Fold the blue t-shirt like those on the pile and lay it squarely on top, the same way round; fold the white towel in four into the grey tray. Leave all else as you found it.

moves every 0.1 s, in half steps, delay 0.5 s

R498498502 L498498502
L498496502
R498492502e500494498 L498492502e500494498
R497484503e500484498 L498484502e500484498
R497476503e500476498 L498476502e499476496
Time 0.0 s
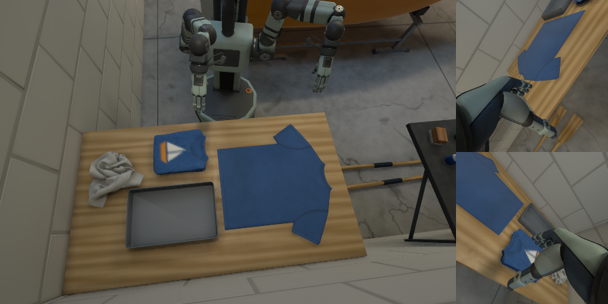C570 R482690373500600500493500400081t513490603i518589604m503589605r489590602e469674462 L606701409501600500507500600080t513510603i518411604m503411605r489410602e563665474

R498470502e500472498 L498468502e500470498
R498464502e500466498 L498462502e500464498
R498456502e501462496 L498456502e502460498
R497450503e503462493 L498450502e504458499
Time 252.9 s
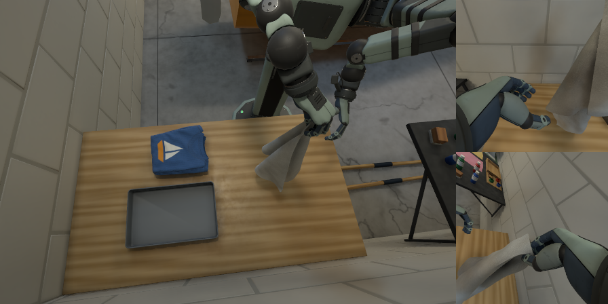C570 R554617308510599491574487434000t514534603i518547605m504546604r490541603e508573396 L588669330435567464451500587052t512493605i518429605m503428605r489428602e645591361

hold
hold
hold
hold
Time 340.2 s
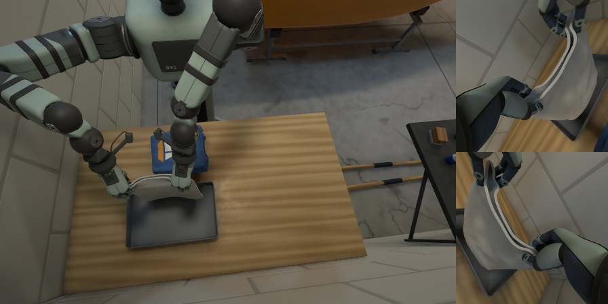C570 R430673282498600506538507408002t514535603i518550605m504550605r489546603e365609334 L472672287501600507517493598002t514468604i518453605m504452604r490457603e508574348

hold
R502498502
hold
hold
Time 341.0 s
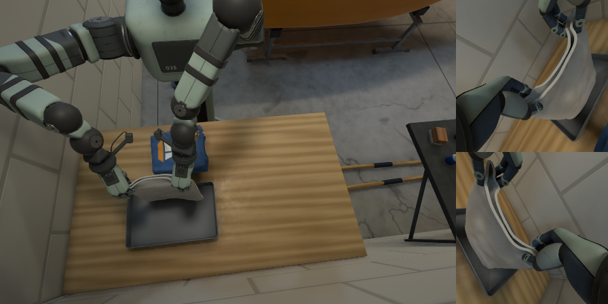C570 R430673282498600507538507408002t514535603i518550605m504550605r489546603e365609334 L472673287501600507517493598002t514468604i518453605m504452604r490457603e508574348

hold
hold
hold
hold
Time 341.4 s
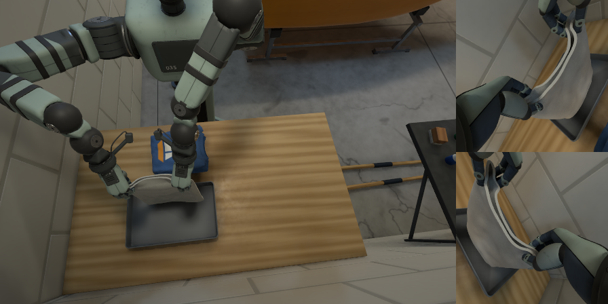C570 R430673282498600507538507408002t514535603i518550605m504550605r489546603e365609334 L472673287501600507517493598002t514468604i518453605m504452604r490457603e508574348

hold
hold
hold
hold
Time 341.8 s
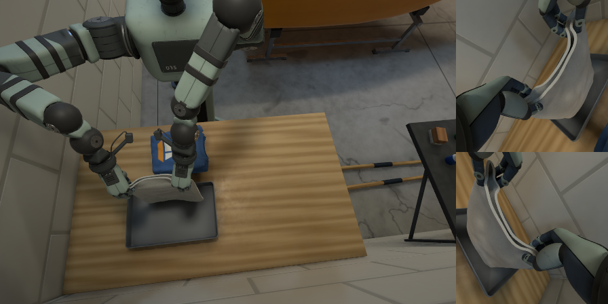C570 R430673282498600507538507408002t514535603i518550605m504550605r489546603e365609334 L472673287501600507517493598002t514468604i518453605m504452604r490457603e508574348

hold
hold
hold
hold
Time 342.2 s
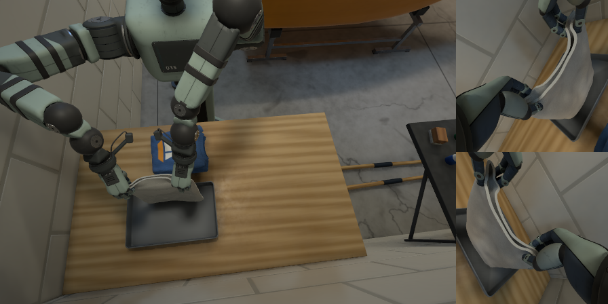C570 R430673282498600507538507408002t514535603i518550605m504550605r489546603e365609334 L472673287501600507517493598002t514468604i518453605m504452604r490457603e508574348

hold
R499504515 L500504516
R496508526502500502500 L497508531502500500500
R493510530502502502500 L494510538
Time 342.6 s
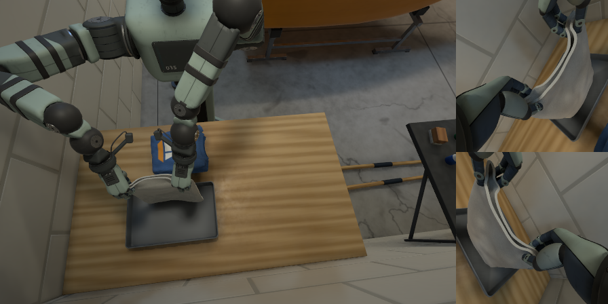C570 R430673282498600507538507408002t514535603i518550605m504550605r489546603e365609334 L472673287501600507517493598002t514468604i518453605m504452604r490457603e508574348

R495512530502502502500 L493512534502502500500
R498518519502500502500 L497514521504502499500
R501524504505500503500 L501516504504500501500
R504518483505500503500 L506512482504500501500
R509508469504500501500 L509508467506500499500
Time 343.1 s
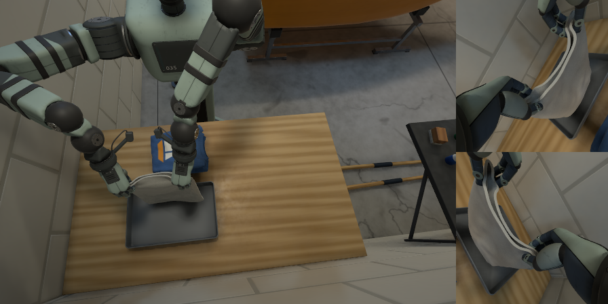C570 R430674285497600507538508408002t514535603i518550605m504550605r489546603e364610334 L471674289501600508517492598002t514468604i518453605m504452604r490457603e508573348

R510504463504500501500 L510504463
R508504465 L508504465504500499500
R507502468502500502500 L507502468
R506504472 L505504470502500500500
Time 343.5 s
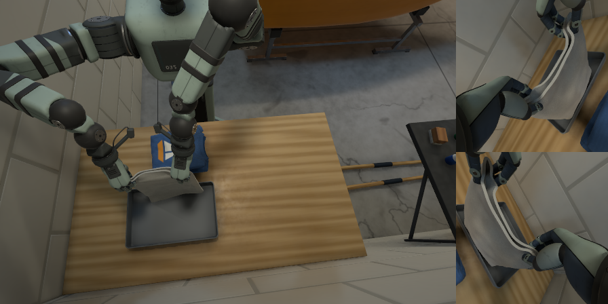C570 R429678288496599509537510408002t514535603i518550605m504550605r489546603e364611335 L470677294502600510518490598002t514468604i518453605m504452604r490457603e507574348

R506504472500500502500e520510481 L506506474502500500500
R508504472500500502500 L508506473
R507504470 L508508473
R508504473 L506506474502500500500
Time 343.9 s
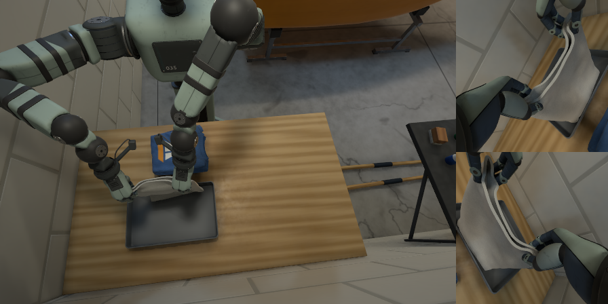C570 R430679281495599512537513408002t514535603i518550605m504550605r489546603e368611331 L471678287502599513518487598002t514468604i518453605m504452604r490457603e507577344

R505500485500500500500 L505502485
hold
hold
R501498504
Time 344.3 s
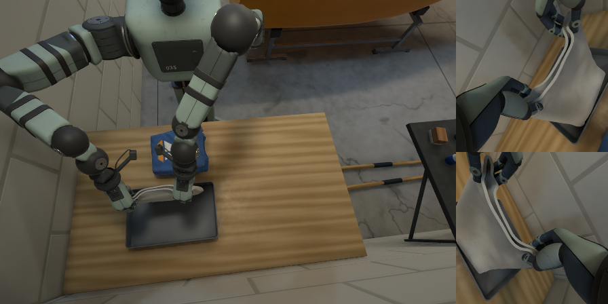C570 R431681274494599514537515408002t514535603i518550605m504550605r489546603e372612327 L472680280503599515518485597002t514468604i518453605m504452604r490457603e507581340

hold
L502500502
R502500502
R502500502 L502502502
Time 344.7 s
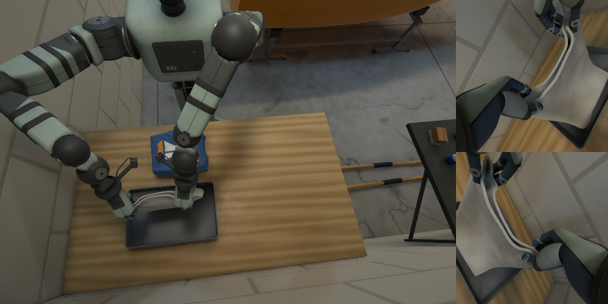C570 R432682270494599515537516408002t514535603i518550605m504550605r489546603e374612325 L473681275503599516518484597002t514468604i518453605m504452604r490457603e507584338

hold
hold
hold
hold
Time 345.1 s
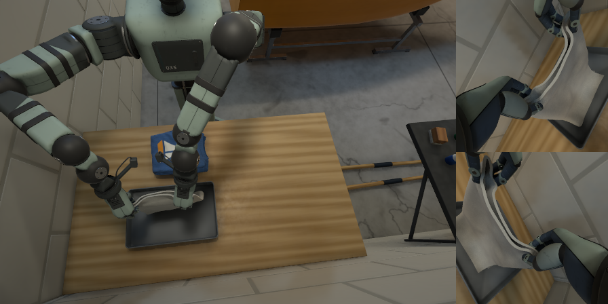C570 R432682270494599514537515408002t514535603i518550605m504550605r489546603e374612325 L473681276503599516518484597002t514468604i518453605m504452604r490457603e507584338

hold
hold
hold
hold
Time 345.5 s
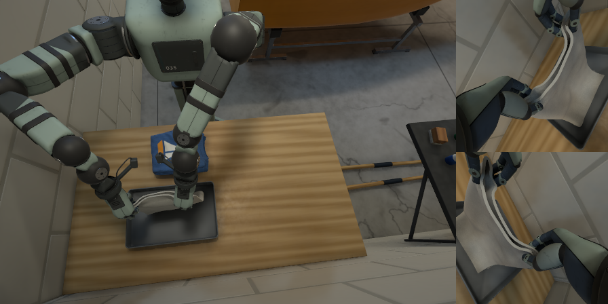C570 R432682270494599514537515408002t514535603i518550605m504550605r489546603e374612325 L473681275503599516518484597002t514468604i518453605m504452604r490457603e507584338

R503496493500498502500 L502498500498498500500
R505496485500496502500 L502500500498496500500
R508496480500494500500 L502502498500494500500
R508496480 L502502498500494500500
R506496480500496500500 L502500498500494500500
R504496481500494500500 L502500500500496500500
R506494480500494500500 L504500499500496500500
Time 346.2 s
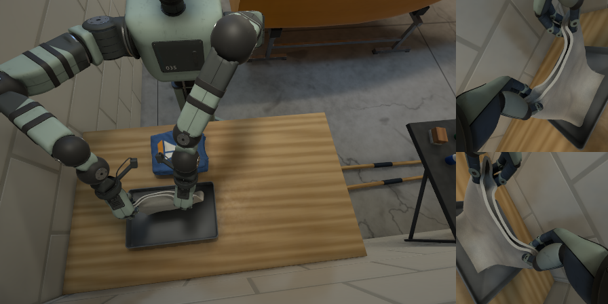C570 R432682269494599514537516409002t514535603i518550605m504550605r489546603e375612325 L473681275503599515517485597002t514468604i518453605m504452604r490457603e507584338

R506494482 L504500499500496500500
R504496489498498502500 L502500500500496500500
R502498498
L503498503
